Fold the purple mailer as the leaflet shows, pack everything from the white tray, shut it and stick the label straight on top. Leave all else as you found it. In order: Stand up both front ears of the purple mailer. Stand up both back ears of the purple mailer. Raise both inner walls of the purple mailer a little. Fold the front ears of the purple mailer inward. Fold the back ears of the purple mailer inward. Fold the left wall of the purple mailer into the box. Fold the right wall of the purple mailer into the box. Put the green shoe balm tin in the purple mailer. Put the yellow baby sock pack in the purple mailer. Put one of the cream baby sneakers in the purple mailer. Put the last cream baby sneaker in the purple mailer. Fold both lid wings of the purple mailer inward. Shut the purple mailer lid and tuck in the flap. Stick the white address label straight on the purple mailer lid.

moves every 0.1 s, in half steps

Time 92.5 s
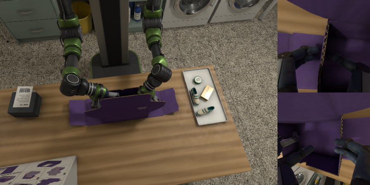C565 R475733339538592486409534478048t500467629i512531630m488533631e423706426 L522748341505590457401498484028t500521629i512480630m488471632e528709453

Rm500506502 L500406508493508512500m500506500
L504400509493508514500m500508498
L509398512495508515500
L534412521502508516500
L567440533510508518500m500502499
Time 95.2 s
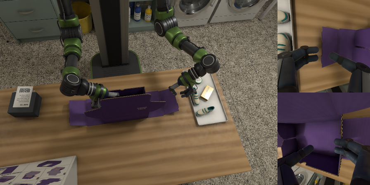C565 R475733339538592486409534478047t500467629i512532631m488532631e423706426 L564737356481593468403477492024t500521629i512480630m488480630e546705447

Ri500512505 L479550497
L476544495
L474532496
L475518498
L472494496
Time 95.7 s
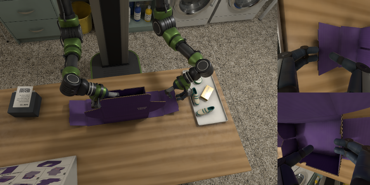C565 R475733339538592486409534478047t500467629i512532631m488532631e423706426 L559745355481593468403477492024t500521629i512480630m488480630e544706448

L468472495
L459460493i500501500
Ri500511504 L451458493m500503500
L444464491i500503500
L440474491500500502500m500505500
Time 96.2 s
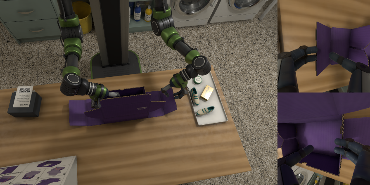C565 R475733339538592486409534478048t500467629i512533631m488532631e423706426 L554739354481593468403478491027t500521629i512478631m488477631e542706448

Ri500510504 L441496495499502506500i500503500
L449516502499502513500m500505500
Ri500509504 L463526507i500501503
L477526507502502508500i500498506m500501500
L485524508i500494510m500499500
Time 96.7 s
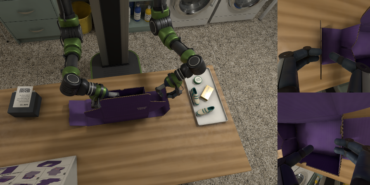C565 R475733339538592486409534478048t500467629i512532631m488532631e423706426 L546736353477591466404473493019t500521629i512488622m488482630e540707449

Li500490512m500498500
Li500486514
Rm500502500 Li500483515
Li500481514
Ri500510504 Li500490504
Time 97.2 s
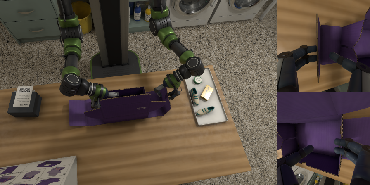C565 R475733339538592486409534478047t500467629i512532631m488532630e423706426 L545739354476592468404472493026t500521629i512476636m488480631e539708450

Lt500499500i500504498
Rm500502501 Lt500495500i500494494
L498498500i500495494
Lt500495500i500497496
L497498503t500495500i500507499
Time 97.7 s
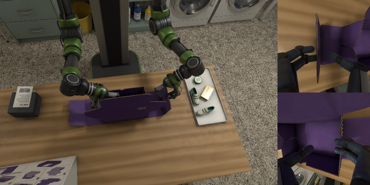C565 R475733339538592486409534478047t500467629i512532631m488532630e423706426 L545738354476592468404472493025t500516629i512470631m488479631e539708450

L497498503500498500500t500495500i500505500
Rm500502502 L497498503t500495500i500505500
L497498503t500495500i500505500
L497498503t500495500i500505500
L497498503t500495500i500505500
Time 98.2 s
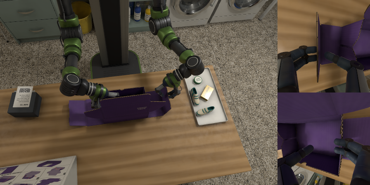C565 R475733339538592486409534478047t500467629i512532631m488532631e423706426 L544738355476592467404472492014t500509629i512478631m488479631e539708451

L497498503t500500499i500501500
L497498503t500497497i500503498m500504498
Lt500492493i500507496m500508496
Lt500487490i500512494m500512494
L498500500500498500500
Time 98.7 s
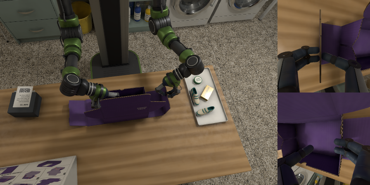C565 R475733339538592486409534478047t500467629i512532631m488532631e423706426 L544738355476592467404472492000t500501624i512484628m488485628e539708451

L491492498502496489500t500492495i500509497m500510497
L478482495506490472500i500509497
Ri500510503 L463470492508488457500
R499522504m500502501 L453462491508484449500t500491495i500510496m500511496
L446458490508484445500t500491494
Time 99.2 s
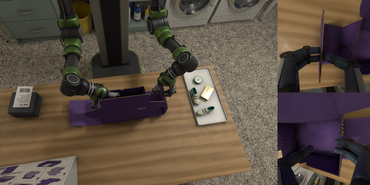C565 R475733339538592486409534478048t500467629i512533631m488532631e423706426 L541735355496595471401491485000t500501625i512485629m488485629e535709451

L442456489507482443500m500512495
L435458487507482443500t500490493m500513494
Ri500508504m500503501 L431458485508482445500
Ri500507504 L422462483507482449500
L414468483506484457500
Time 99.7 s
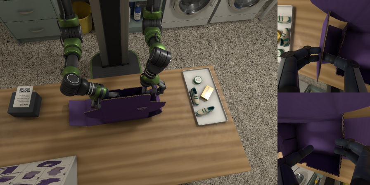C565 R475733339537592486409534478048t500467629i512534631m488531630e423706426 L530726353536591478408530475000t500501626i512486629m488483630e526707446

Ri500506504m500504502 L408480483504488466500
Ri500505503 L405490481503492477500
L414502483502494483500i500508495m500516492
Ri500505503m500505502 L425512485501494485500
Ri500504503 L461520491501494487500
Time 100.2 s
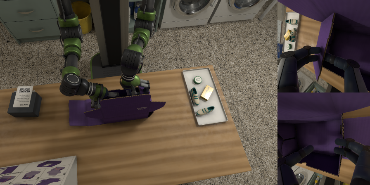C565 R474733339538592486409534478048t500467629i512534631m488531630e423706426 L515723350553583483416547471002t500501627i512485629m488480630e516704440

Rm500505502 L508526498501494485500
Rm500505503 L548534505501494487500
Ri500504503 L570544508502494489500
L563542508501494494500
L540530505t500488490i500508497m500518493
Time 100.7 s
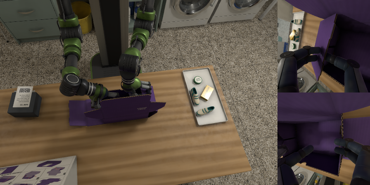C565 R474733339538592486409534478048t500467629i512532631m488533631e423706426 L520729351562577487423557470003t500502627i512485629m488479630e517705442

Lm500520491
hold
Rm500503503 L500506498
hold
hold
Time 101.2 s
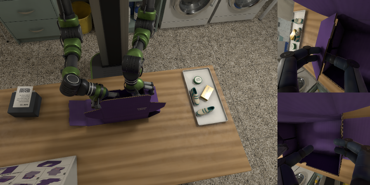C565 R475733339538592486409534478047t500467629i512531631m488533631e423706426 L523730351563577487424557469003t500502627i512485629m488479630e517706443

Ri500507502m500503502
L499502496497500507500t500492493i500505498m500514494
L501490496495504524500t500498498i500502500m500505499
Ri500507503 L505480495493510541500t500501500i500499500m500499500
Rm500503501 L514474497492514553500t500502500i500498500m500498500
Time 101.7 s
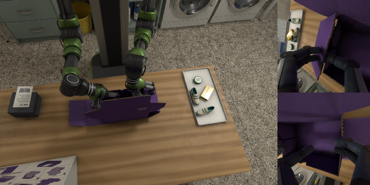C565 R474733339538592486409534478047t500467629i512531630m488532631e423706425 L523729351556582485419550470004t500503628i512485630m488479631e519706444

Ri500507503 L524474498489516558500t500503500i500496500m500496500
L531474503489518560500t500505500i500496500m500496500
L536476506489518560500t500516501i500491500m500494500
L537480508489518560500i500491500m500498500
L539482507489518560500t500512501i500492501m500501500
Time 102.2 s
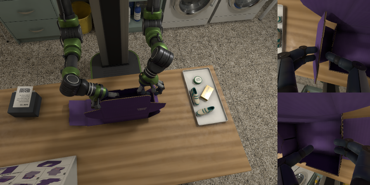C565 R474733339538592486409534478047t500467629i512531630m488532631e423706426 L527725351517595474403511479024t500516628i512476630m488473631e528707447

Ri500508504 L541486507489518560500i500496501m500504500
L543488506489518560500i500502501
L545492508489518560500i500506500
L545492508489516560500i500508500
L544484504493508557500
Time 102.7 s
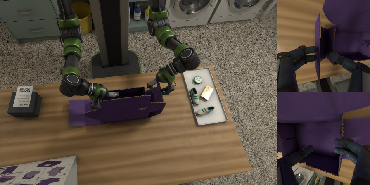C565 R475733339538592486409534478047t500467629i512532630m488532631e423706426 L535723353474591468405470492027t500521629i512477631m488477631e538707448

L544476502497498556500i500503500m500502500
L548474501499492556500m500503500
L556482501498490554500
L577504504497490548500
L586524508497492538500
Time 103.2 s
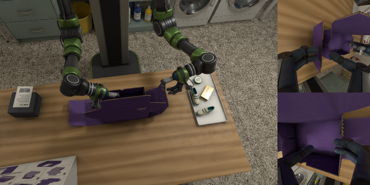C565 R475733339538592486409534478047t500467629i512532630m488532631e423706426 L545719353443574464423437491024t500521629i512480631m488479631e546705447

Ri500508504m500503501 L569526506496496526500
L538516503497498513500
hold
Rm500502501
hold
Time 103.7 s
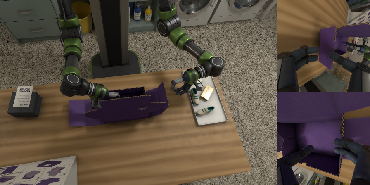C565 R475733339538592486409534478047t500467629i512532630m488532630e423706426 L553722354436566461431428490024t500521629i512480631m488480631e550704446

hold
L498508500
Rm500503502 L493544497
L488584495500502500500
L479612491
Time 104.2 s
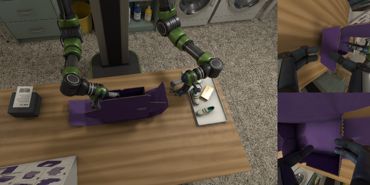C565 R475733339538592486409534478047t500467629i512532631m488532630e423706426 L553727354436566461431428491024t500521629i512480631m488480631e550704446

Ri500508504 L471614488
L455580490
L440538489
L434496491
L434470491
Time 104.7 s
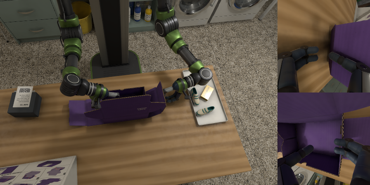C565 R475733339537592486409534478047t500467629i512532631m488532630e423706426 L546741352436566462431428491024t500521629i512480631m488480631e547705446

L434458491t500500501
L432456489
Rm500503503 L427462488500502500500t500501501
Ri500508504 L427468488
Rm500504503 L430478490
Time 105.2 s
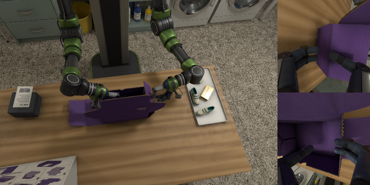C565 R475733339538592486409534478047t500467629i512532631m488531631e423706426 L531733349436567462431428491024t500520629i512480631m488480631e541707449

L437490492500500500500
L447504492498500499500
L457518492493500496500
L471536488487500489500t500502501
Ri500507504 L480552486480500484500
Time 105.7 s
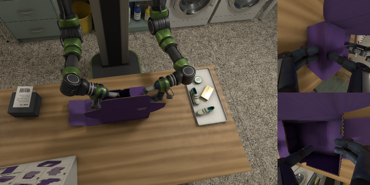C565 R475733339537592486409534478047t500467629i512532631m488531631e423706426 L522733348437567461430429493024t500520629i512480631m488480631e537708451

L490562482477500479500
L496564482474500475500
Ri500507503m500505501 L499552486481500480500t500499500
Lt500495498i500502499m500502500
Lt500492496i500504498m500504499
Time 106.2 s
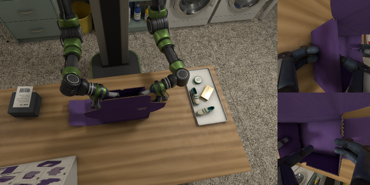C565 R475733339538592486409534478048t500467629i512532631m488532631e423706426 L520743344446568451421439503029t500526631i512480631m488479630e536709452

Lt500488494i500506497m500506498
Lm500506499
Ri500506503m500503502
Li500502500
Rm500502502 Li500503499
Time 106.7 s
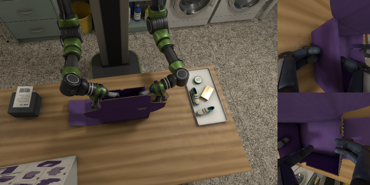C565 R475733339538592486409534478048t500467629i512532631m488533631e423706426 L520743344447569450420441504025t500524629i512484629m488480629e535709452

Ri500506502 L501510498t500484491i500507497m500510497
L503512497498500500500t500480488i500510496m500513496
L505516497498500499500
L505516497500500498500i500509496
L507518494500500498500
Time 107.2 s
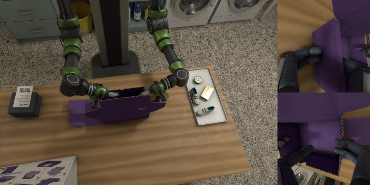C565 R475733339538592486409534478048t500467629i512532631m488532631e423706426 L521744344448569450419442504018t500521627i512487627m488483627e535709452

L507518494500500498500m500509498
L507522494
L505524495
L505528497t500485492i500504499m500505500
L503530497
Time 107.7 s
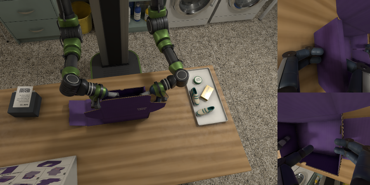C565 R474733339538592486409534478048t500467629i512533631m488532631e423706425 L521745343449570449418444505012t500519626i512491624m488488625e536708451

Ri500505502 Lt500484492i500504501m500507500
L502526500
L502524500
Ri500504503
hold
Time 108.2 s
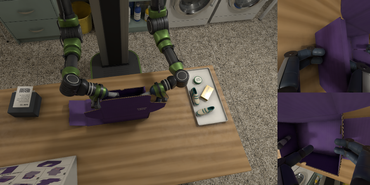C565 R474733339538592486409534478048t500467629i512533631m488532631e423706425 L522746343449570449418444505010t500520627i512494623m488491623e536708451

hold
hold
L498526499t500484492i500499503m500502503
L495530497t500488494i500497504m500500504
L493534496t500490496i500495505m500498505
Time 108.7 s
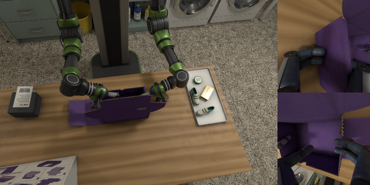C565 R475733339538592486409534477047t500467629i512532631m488532631e423706425 L522747343449570449418443505011t500520627i512493624m488491622e536708451

Rm500504502 L492536494t500492497i500494505m500497506
Lt500493498m500496506
Lt500494499i500497502m500496506
Lt500495499i500497501
Ri500504502 Lt500497500i500497501m500497504
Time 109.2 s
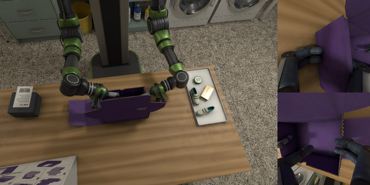C565 R475733339538591486409534477047t500467629i512532631m488532631e423706425 L521748343448570450418443505017t500520628i512487628m488486627e536708450

L495530495t500498500i500497501
Lt500497500
hold
hold
L493534496
Ri500504501 L493538496
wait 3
L495530497t500496500m500498502
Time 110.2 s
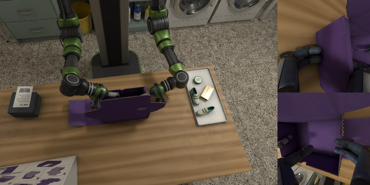C565 R475733339538591486409534477048t500467629i512533631m488532631e423706425 L521748343449570450418443504020t500522628i512485629m488486627e536708450

L496524499500498498500t500499500m500499501
L498516499t500501500i500499500m500499500
L498510500t500502500i500498500m500497500
L499500502501500496500t500502500i500496500m500496500
Rm500505503 L501492504504498491500t500503500i500495500m500494501
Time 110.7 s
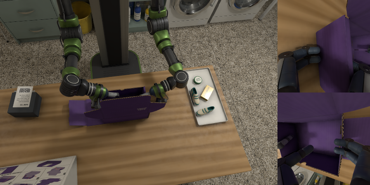C565 R475733339538592487409534478047t500467629i512532630m488531630e423706425 L522748343450571451417444503025t500526629i512482629m488485627e536708450

Ri500504503 L500484508512498483500t500511504i500486501m500482503
L500478508517498477500t500512505i500487501m500483503
L500480508514498480500t500511505m500488503
L501490506509498488500t500507502
Rm500506503 Lt500504501
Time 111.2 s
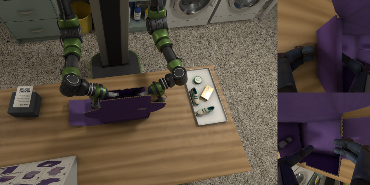C565 R475733339538592486409534478047t500467629i512531630m488531630e423706426 L522745344459580457411454498055t500540634i512469630m488468631e534709451

Lt500501500
Ri500506504 Lt500499500
L498500500t500497500
L498500499i500504501m500504500
L499500496494500499500t500496500m500505500
L500500492488500501500i500505500m500505500
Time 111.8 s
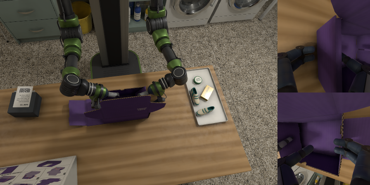C565 R475733339538592486409534478047t500467629i512531631m488532631e423706426 L522745344460580456411454498050t500539635i512472631m488472631e534709451

Ri500507503 L502500489484500502500i500505500m500505500
L502500489484500502500i500505500m500505500
L502500489484500500500i500505500m500505500
L502500489482500500500i500505500m500505500
Ri500507503 L501500487482500500500i500505500m500505500
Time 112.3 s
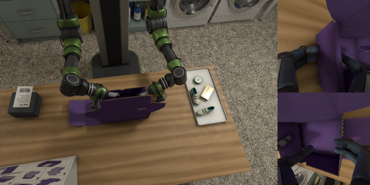C565 R475733339538592486409534478047t500467629i512531631m488532631e423706426 L522744342459574447411454504043t500538635i512479631m488479631e534709453

L501500487484500500500i500505500m500505500
Ri500508503 L500502492488500501500i500505500m500505500
Li500505500m500505500
L500504498i500505500m500505500
L500504498i500505500m500505500
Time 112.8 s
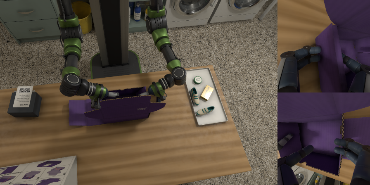C565 R475733339538592486409534478048t500467629i512532631m488532631e423706426 L522745341459570442412454507035t500538634i512486631m488486631e534709453

Rm500505502 L500506498i500505500m500505500
Li500505500m500501500
Li500505500
Ri500506503 Li500502500m500499500
Rm500504502 Lt500490497i500505497m500505497
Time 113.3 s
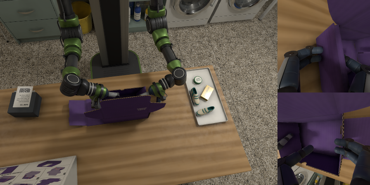C565 R475733339537592486409534478048t500467629i512533631m488533631e423706426 L523745340459570442412454507032t500538634i512490631m488487631e534709453

Lt500481494i500509494m500510495
Lt500475490i500514491m500514492
L496500501500502500500t500482493
Rm500503502 Lt500486490i500518493m500519492
Ri500505503 Lm500519492
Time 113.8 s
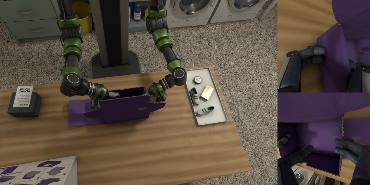C565 R475733339537592486409534478048t500467629i512533631m488533631e423706426 L523746340459571442411454507011t500521629i512495628m488492628e534709453

hold
L492502500t500490493i500513495m500514494
L489508498t500491494i500511495
L489514498t500492495i500510496m500511494
L489518498t500492496m500511494
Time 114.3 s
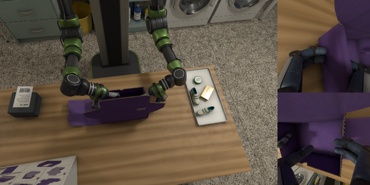C565 R475733339537592486409534478047t500467629i512532631m488532631e423706426 L523746340460571442411455506011t500525629i512498629m488496629e534709453

L492524500t500492497i500508497
L489530498t500493497m500510495
L489532498t500491495i500507498m500508498
Ri500506503m500503501 Lm500507498
hold
